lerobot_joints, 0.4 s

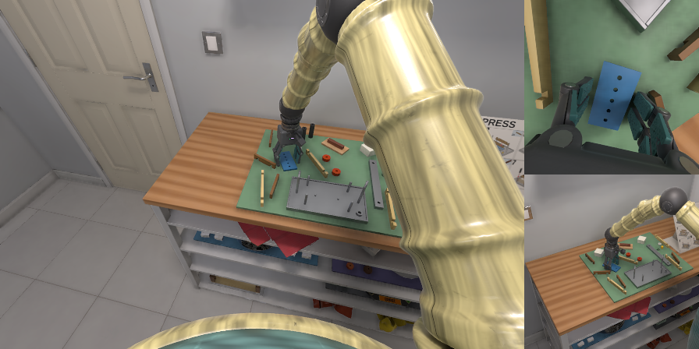R joints 124 -13 3 82 7 -42 -8, 856 -62 29, 0 0 -100, -25 97 0, 69. Torso joints 649. Base. Camera 132 4 641, 71 3 -70, 5 -100 0
{"j1.pos": 124.3, "j2.pos": -12.5, "j3.pos": 2.9, "j4.pos": 81.7, "j5.pos": 6.7, "j6.pos": -41.8, "j7.pos": -7.7, "grip.pos": 62, "t1.pos": 649.3, "forward.pos": 0.0, "left.pos": 0.0, "turn_left.pos": 0.0}

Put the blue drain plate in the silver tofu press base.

{"j1.pos": 124.2, "j2.pos": -12.5, "j3.pos": 2.9, "j4.pos": 81.6, "j5.pos": 6.6, "j6.pos": -41.8, "j7.pos": -7.7, "grip.pos": 19, "t1.pos": 649.3, "forward.pos": 0.3, "left.pos": 0.0, "turn_left.pos": 0.0}
